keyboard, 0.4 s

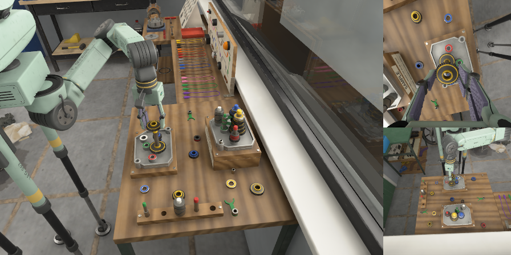R -148 535 665, 0 100 0, -98 0 20, 49. Base. Camera 708, -2 65 76, 100 3 0

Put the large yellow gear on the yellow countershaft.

> f13 x10
